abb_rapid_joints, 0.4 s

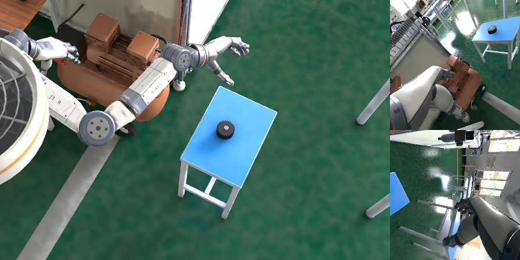R joints -14 63 24 87 35 -43 -31, 423 -628 871, 13 -75 -65, 99 17 -1, 80, tips 15 0 125, 21 94 125, 4 95 125, -12 95 122, -28 95 107. L joints 5 1 -67 104 -18 -76 39, 272 -133 694, 0 0 -100, -87 50 -1, 96, tips 15 12 123, 21 -106 124, 4 -106 125, -13 -107 122, -28 -104 102. Torso joints 508. Camera -320 -791 2099, 39 13 -91, 44 -90 6
T_ROB_R: MoveAbsJ [-13.8,62.7,24.2,86.5,35.4,-42.8,-30.7], vmax, fine, tool0;
T_ROB_R: g_MoveTo 79.9;
T_ROB_R: Set_thumb [14.9,-0.4,124.7];
T_ROB_R: Set_index [21.0,94.4,125.4];
T_ROB_R: Set_middle [4.0,94.5,125.4];
T_ROB_R: Set_ring [-12.5,94.9,121.7];
T_ROB_R: Set_little [-27.7,95.5,106.8];
T_ROB_L: MoveAbsJ [5.3,0.9,-67.3,104.0,-17.7,-75.6,38.7], vmax, fine, tool0;
T_ROB_L: g_MoveTo 96.0;
T_ROB_L: Set_thumb [15.1,12.0,123.1];
T_ROB_L: Set_index [21.1,-105.6,124.2];
T_ROB_L: Set_middle [4.0,-106.2,125.3];
T_ROB_L: Set_ring [-12.6,-106.9,121.5];
T_ROB_L: Set_little [-28.1,-104.4,102.2];
Set_torso [507.5];

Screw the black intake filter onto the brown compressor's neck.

T_ROB_R: MoveAbsJ [-14.0,63.1,24.7,86.9,35.8,-43.4,-30.7], vmax, fine, tool0;
T_ROB_R: g_MoveTo 80.5;
T_ROB_R: Set_thumb [14.5,-1.1,124.7];
T_ROB_R: Set_index [21.0,94.6,125.4];
T_ROB_R: Set_middle [4.0,95.1,125.4];
T_ROB_R: Set_ring [-12.5,94.7,121.7];
T_ROB_R: Set_little [-27.2,95.3,106.3];
T_ROB_L: MoveAbsJ [5.2,0.8,-67.1,104.9,-17.5,-76.5,38.1], vmax, fine, tool0;
Set_torso [470.9];
